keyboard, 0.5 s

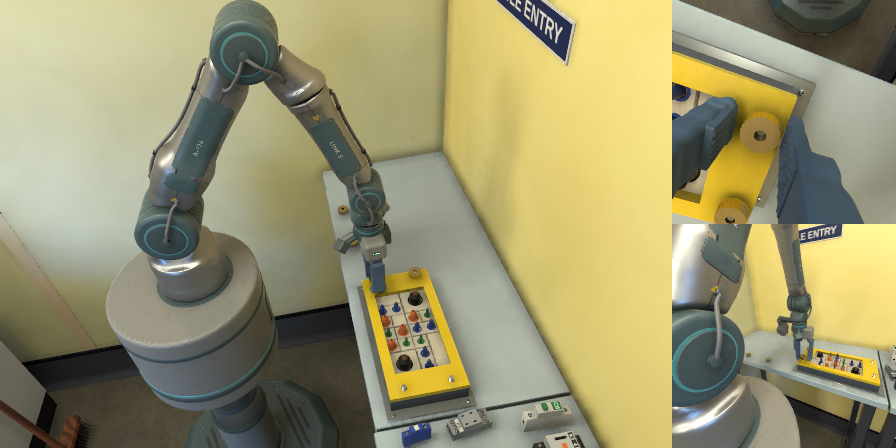R -11 910 826, 0 100 0, -20 0 98, 38. Base. Camera 973, -7 67 74, 99 11 0

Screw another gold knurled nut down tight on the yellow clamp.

> a13 f1 s13 q59
